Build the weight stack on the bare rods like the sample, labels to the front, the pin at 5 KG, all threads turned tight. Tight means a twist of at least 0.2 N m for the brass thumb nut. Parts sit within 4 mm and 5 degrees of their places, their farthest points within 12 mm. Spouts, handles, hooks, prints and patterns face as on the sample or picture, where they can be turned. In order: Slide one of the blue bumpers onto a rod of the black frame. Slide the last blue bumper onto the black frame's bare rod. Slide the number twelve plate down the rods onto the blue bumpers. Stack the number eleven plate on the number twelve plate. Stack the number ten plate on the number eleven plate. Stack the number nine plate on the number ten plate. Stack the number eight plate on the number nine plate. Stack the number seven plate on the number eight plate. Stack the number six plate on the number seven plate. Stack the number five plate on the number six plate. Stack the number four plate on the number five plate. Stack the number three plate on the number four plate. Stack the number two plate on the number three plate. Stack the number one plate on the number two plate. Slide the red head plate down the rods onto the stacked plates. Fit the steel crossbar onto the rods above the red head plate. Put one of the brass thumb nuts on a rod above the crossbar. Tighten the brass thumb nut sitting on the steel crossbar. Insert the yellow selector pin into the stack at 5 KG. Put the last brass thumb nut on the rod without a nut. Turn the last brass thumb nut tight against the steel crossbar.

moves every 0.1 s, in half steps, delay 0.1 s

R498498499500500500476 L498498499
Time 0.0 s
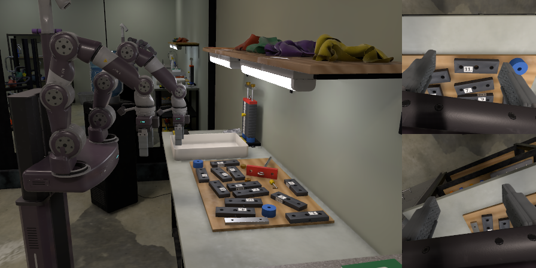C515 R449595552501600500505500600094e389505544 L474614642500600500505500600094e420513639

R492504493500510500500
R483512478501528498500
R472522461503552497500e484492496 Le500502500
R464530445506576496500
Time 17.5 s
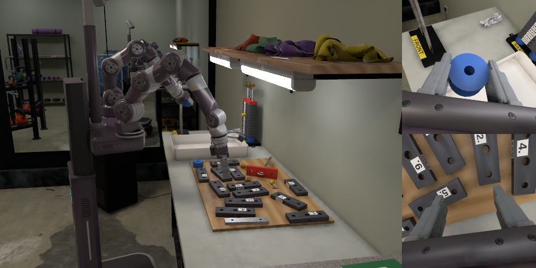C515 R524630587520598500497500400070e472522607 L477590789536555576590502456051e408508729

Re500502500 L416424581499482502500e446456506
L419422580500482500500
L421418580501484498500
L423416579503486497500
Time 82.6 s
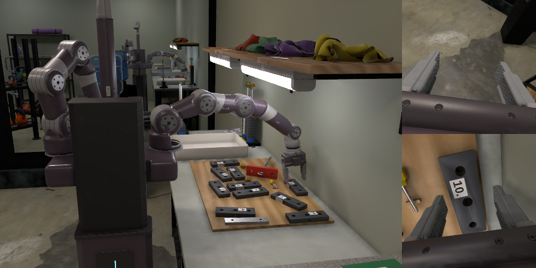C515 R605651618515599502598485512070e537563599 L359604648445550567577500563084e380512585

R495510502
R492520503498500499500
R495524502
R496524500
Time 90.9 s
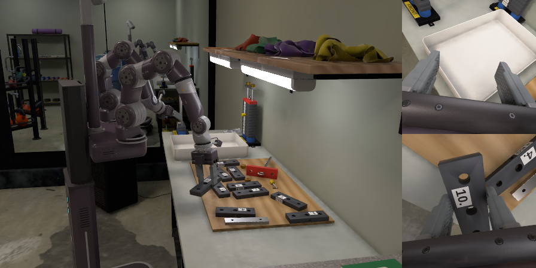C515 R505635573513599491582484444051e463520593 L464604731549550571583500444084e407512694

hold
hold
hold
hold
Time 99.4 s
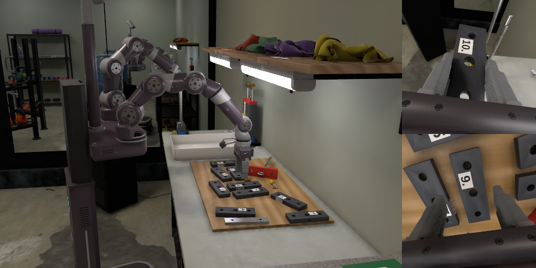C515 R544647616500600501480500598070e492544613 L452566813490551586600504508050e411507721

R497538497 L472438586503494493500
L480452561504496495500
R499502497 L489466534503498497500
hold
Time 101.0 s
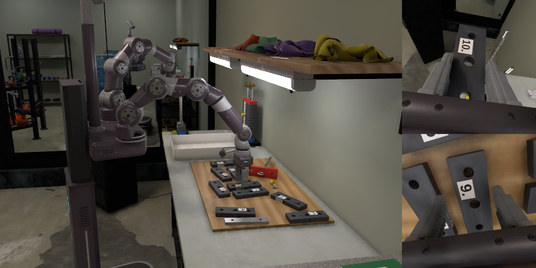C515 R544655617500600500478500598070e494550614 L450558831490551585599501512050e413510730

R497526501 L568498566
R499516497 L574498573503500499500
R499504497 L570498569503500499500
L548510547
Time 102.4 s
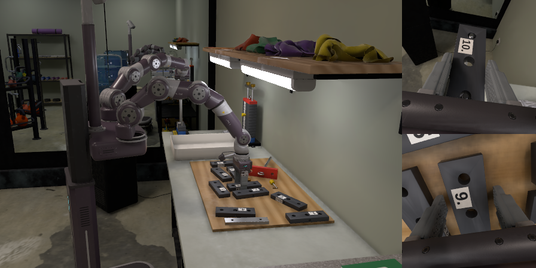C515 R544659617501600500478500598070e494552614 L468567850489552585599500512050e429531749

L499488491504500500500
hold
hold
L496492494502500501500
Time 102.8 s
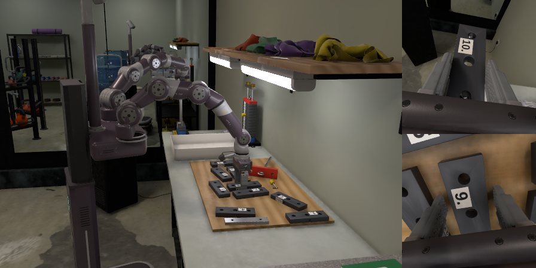C515 R544659617500600500478500598070e494552614 L469567850489551585599500512050e429531748

hold
R499498497500500500460 L498492495
R497498497500500500460
R497498497500500500460
R497500497500500500490
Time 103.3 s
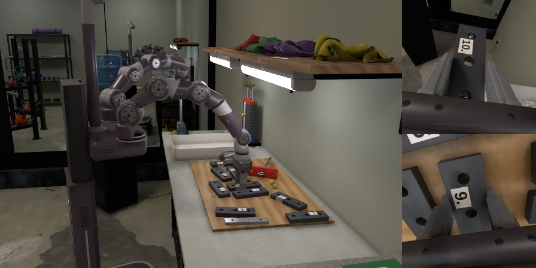C515 R544659617501600500478500598050e494552615 L469567850489551585599500512050e429531748

R497500497500500500490
R497500497502500501490
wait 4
R497494497
R497474497
R499450497
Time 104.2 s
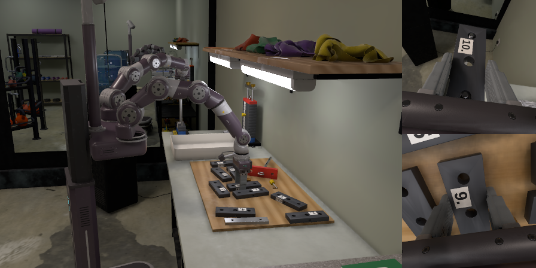C515 R543658617500600500478500597050e494551614 L469567850489551585599500512050e429531748

R503434497
R501436498
R499458497
R501480498
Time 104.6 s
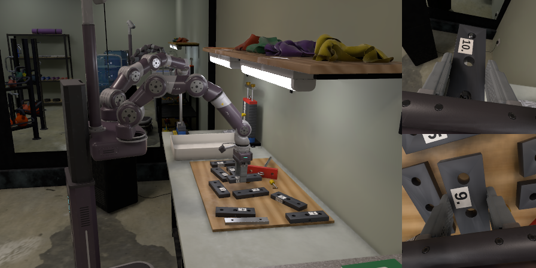C515 R543647617500600500478500598050e492544614 L469567850489551585599500512050e429531748

hold
hold
hold
hold
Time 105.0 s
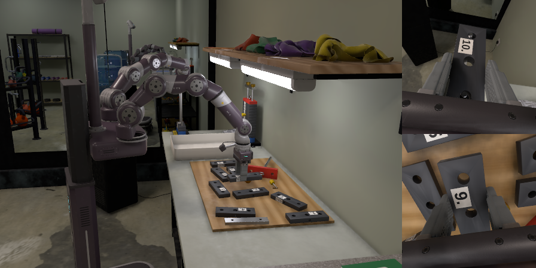C515 R544647617500600500478500598050e492544614 L469567850489551585599500512050e429531748

R496490499
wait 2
R499492497
L497494497
L494496498
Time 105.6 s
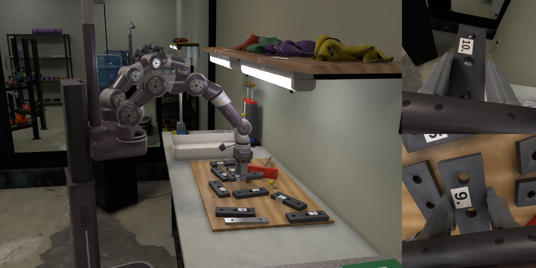C515 R544647617500600500478500598050e492543614 L469567850489551585599500512050e429531748

L494500500
L494502498
L495504496
L496504494
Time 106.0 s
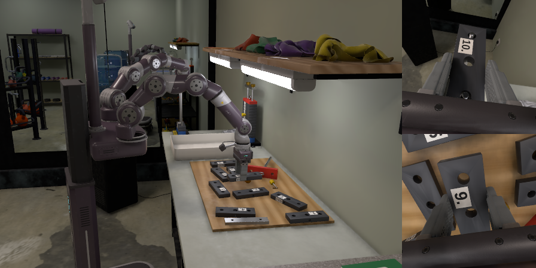C515 R544647617500600500478500598050e492543614 L468569850489551585599500512050e429531748

L498500495
hold
L497492497
hold
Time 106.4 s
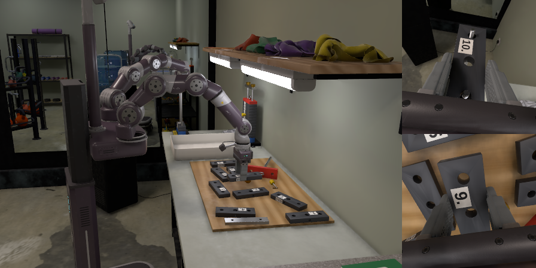C515 R544647617500600500478500598050e492543614 L469570850489551585599500512050e429532749

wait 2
L496512494
L496538494
L497574497
L497596497
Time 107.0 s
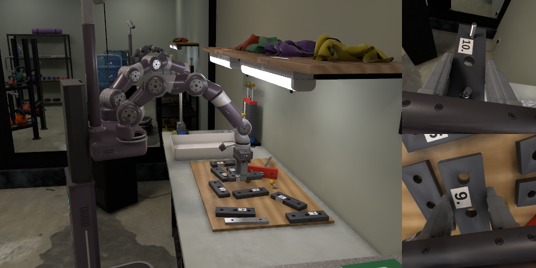C515 R544647617500600500478500598050e492543614 L469577850489551585599500512050e430535749

L498614495502500501500
L498620495
L498624495
L498622495
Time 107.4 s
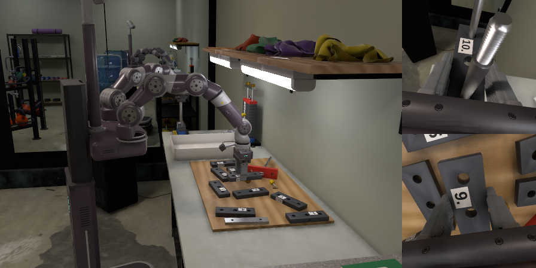C515 R544647617500600500478500598050e492543614 L469603851489551585599501513050e433549753

L498618493
L498610493
L498586493
L498558493
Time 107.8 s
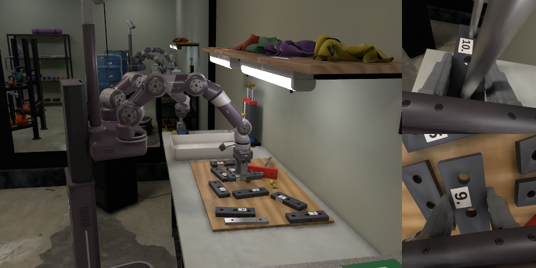C515 R544647617500600500478500598050e492543614 L469628851489551585599501513050e436566755

L498534493
L498520495
L498506495
L499496497
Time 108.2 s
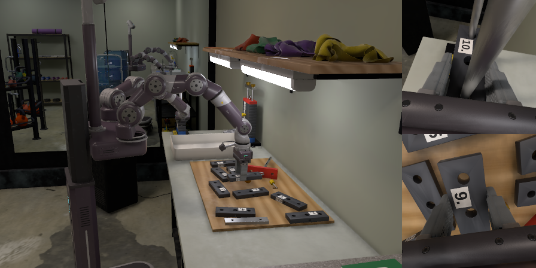C515 R544647617500600500478500598050e492543614 L469637850489551585599501513050e436572755

hold
hold
L499496497500500500515
hold
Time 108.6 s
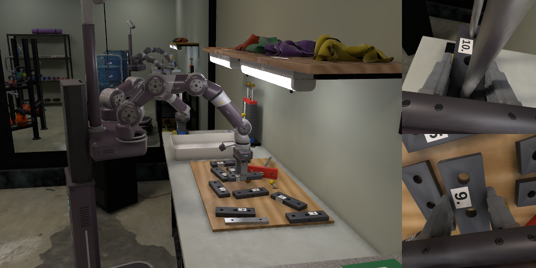C515 R544647617500600500478500598050e492544614 L469637850489551586599501513053e436572756

R498492499499498497500
L496500494
R497490503 L497494475
L500486451
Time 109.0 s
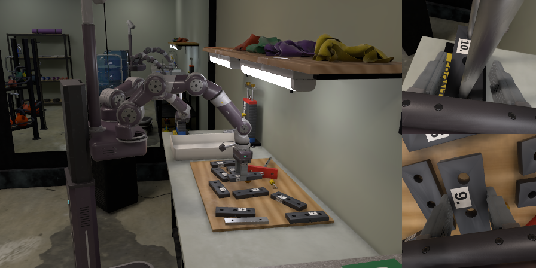C515 R544647617500600500477500597050e491543615 L469636849489551585599501513065e436570755

R498490499501498498500 L505478418
R497490501501494498500 L506472388500504500519
R495488513501484498500 L497470372500510500500
R491482529500468500500 L486474367497518501500
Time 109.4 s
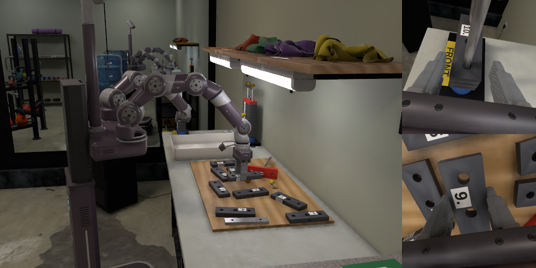C515 R544647618501600500474500596050e491543615 L471632830491550586600500510084e437556743

R485474554500440500500 L480478367497526501500
R479466574501418498500 L480480367497530501500
R472462586501404498500 L484480367497532501500
R469462589501398498500 L487478366497534501500
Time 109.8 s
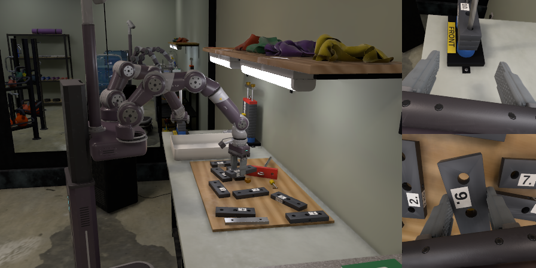C515 R540643630500600500431500573050e488538623 L469627802508551586600501490084e429541726

R465462587503396499500 L492476363499536502500
R462462586503396499500 L496476363499538502500
R459462583501396498500 L501476363498538499500
R455462581501396498500 L503478361498538499500
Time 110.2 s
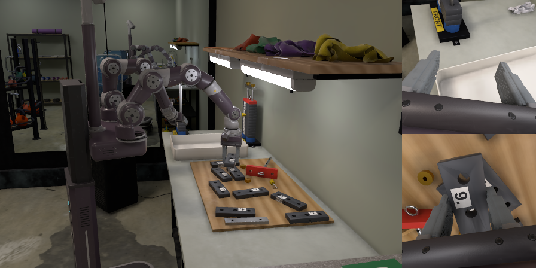C515 R533636649501600500400501503050e482533633 L469622773530551581593501464084e419531711

R451462580502396501500 L506478360499538502500
R448462576502396501500 L510476360499540502500
R446462571503398499500 L515476360498540499500
R444464570503398499500 L518478358498538499500
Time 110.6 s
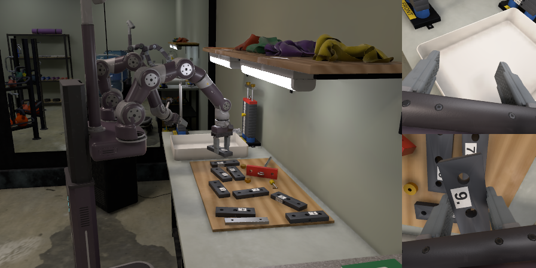C515 R522630665501600500427500432050e474527640 L471617743552551569580501440084e412524699

R441464567502396501500 L521478360497536501500
R438462564502396501500 L524478359497536501500
R438464557502402501500 L524480359498534499500
R441466550500410500500 L525482357498532499500
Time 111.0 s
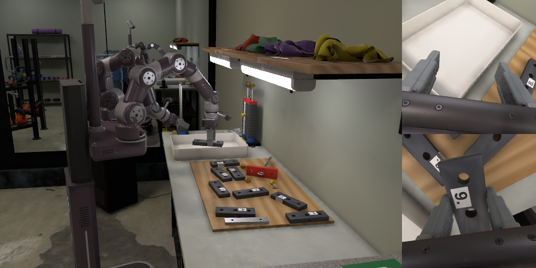C515 R510623679501600500494501400050e465523645 L476612714567551553562501421084e410520689

R453472537499432502500 L526482358499530502500
R469480524501454503500 L531488364499528502500
R485488511501476503500 L544506395498524499500
L557526432498518499500
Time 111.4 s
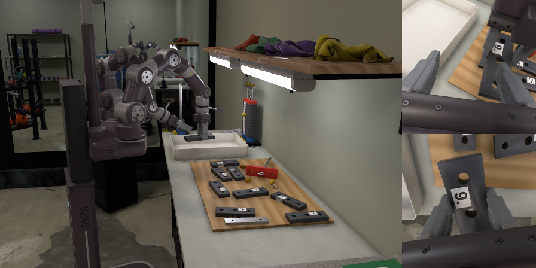C515 R501620686501600501539500408050e461521648 L483610686576552539545501411084e412520680

L552534473
L537530500
L517516507
R494492500499500502500 L503504503
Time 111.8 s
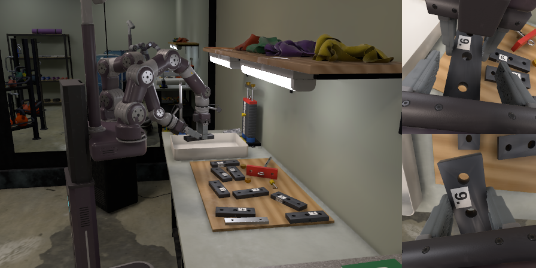C515 R501620686501600501540501408050e461521647 L494616681578552535540500408084e419526678

hold
hold
hold
hold
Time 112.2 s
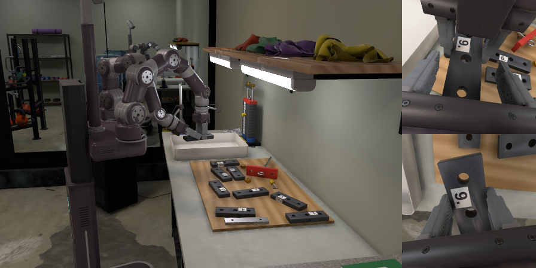C515 R501620686500600501540501408050e461521648 L494616681579552534540500408084e419526678

L497500501
R497494501 L497502503
hold
hold
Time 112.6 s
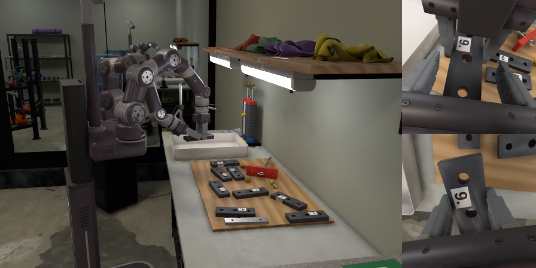C515 R501620686500600501540501408050e461521648 L494617682578552534540500408084e419527678

L498498499
hold
L497498501500502500482
L502502505
L507506509499500497500
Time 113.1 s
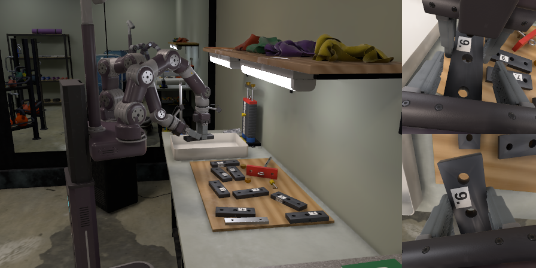C515 R501620686500600501540501408050e461521648 L494617682579552533539500408066e419527679

R498492499
L499500502
hold
L498498499500500500460
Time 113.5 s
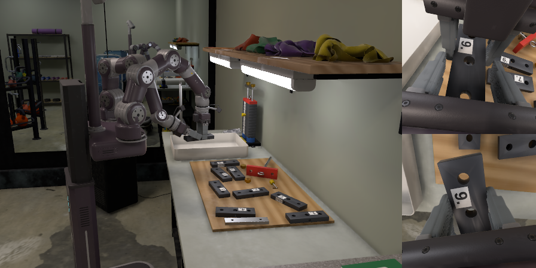C515 R501620686500600501540501408050e461521648 L495618683579551533539499408066e420528679

L498498499500500500460
L498498499500500500460
L496498499501500498490
L496498499501500498490
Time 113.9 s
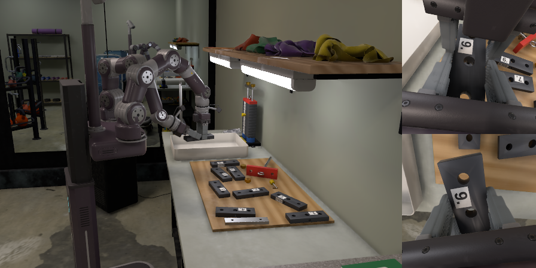C515 R501620686500600501540501408050e461521648 L495618683579551534539499408050e420528679

L496496499500500500490
hold
hold
hold
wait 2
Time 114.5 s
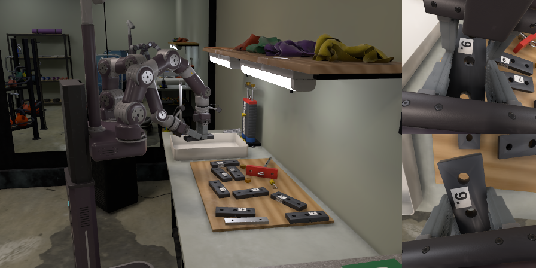C515 R501620686500600501540501408050e461521648 L495618683579551534540499408050e420528679

hold
R498498499500500500520
hold
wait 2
L498492499
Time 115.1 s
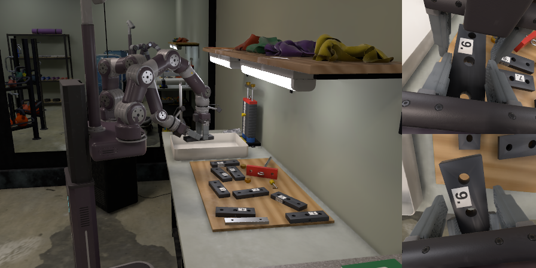C515 R501620686500600501540501408070e461521648 L495619683578552533539500408050e420528679

R496498500
R497494501
R504478501
R514462503
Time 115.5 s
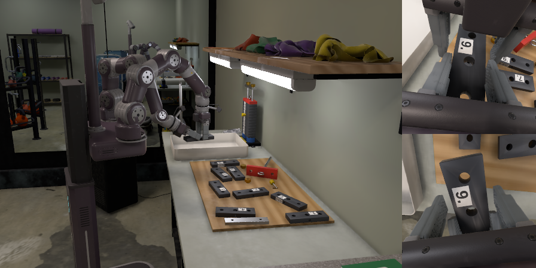C515 R501619686500600501540501408070e461521648 L495619683579552533539500408050e420528679

R537450510500504494500 L496492500
R561452514502510490500 L493490502
R581494513502518484500 L484482507501498496500
R589546509504522478500 L474472518501494496500
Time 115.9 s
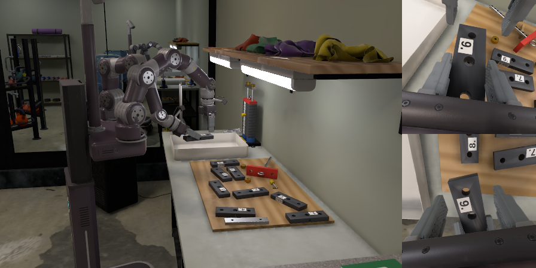C515 R514611689507600501533499406070e465522648 L494617684579551534540499408050e419527680

R574586508506518481500 L471462551503488497500
R553604508504514484500 L470450587504482495500
R536608506505510487500 L469444610507476494500
R526602506504506489500 L468440619507472492500
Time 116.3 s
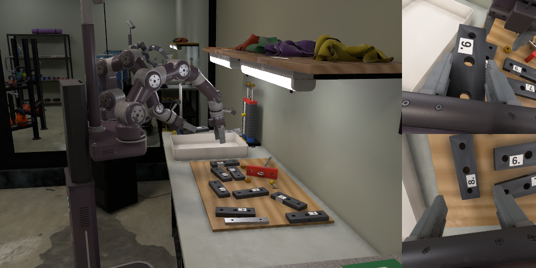C515 R528631691517598503522499403070e473536653 L488609700575550544550501414050e413520687

R514590503503504493500 L469438621507470492500
R504578500 L467438620507470494500
R499560497 L466438618506470496500
R496546499 L464436617506468496500
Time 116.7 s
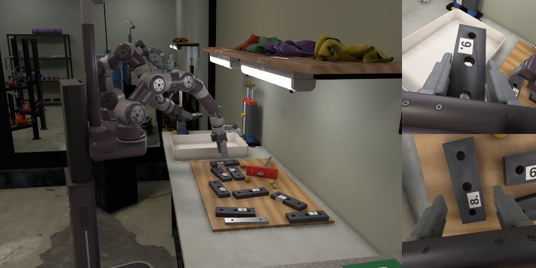C515 R530648692520598504520500402070e478547656 L481597725565546560567502426050e406513695

R496524499 L466434618506466496500
L464432617506464496500
R496498499 L465432615506462496500
L466432613505462498500
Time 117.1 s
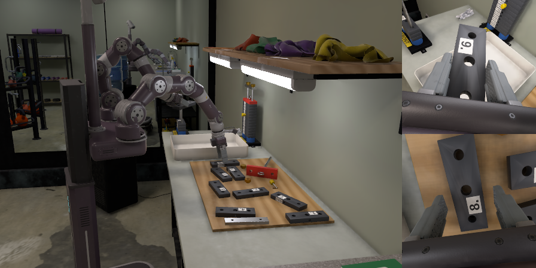C515 R530651692520598504521500402070e478549656 L474585751548544576584503445050e402507700

L470432613504462500500
L473432612503464499500
L476432613501464498500
L481432613501464498500
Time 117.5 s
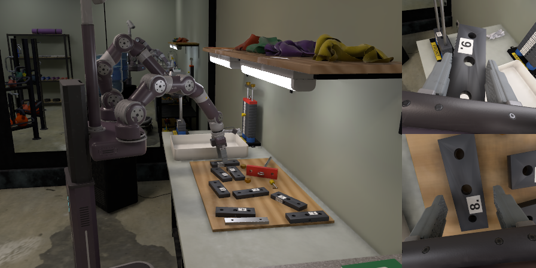C515 R530652692521598504521500402070e478549656 L469572775526545585595503469050e403503705

L488432611501464498500
L493434609499466497500
L501434610499468497500
L510438611499470497500
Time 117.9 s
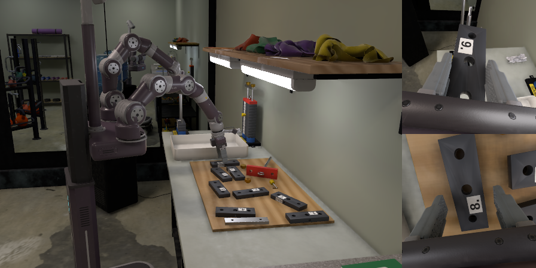C515 R530652692521598504521500402070e478549656 L467562797506548588600502492050e409503712

L518442611499474497500
L520448611499480497500
L514460615501486496500
L505472618503492497500
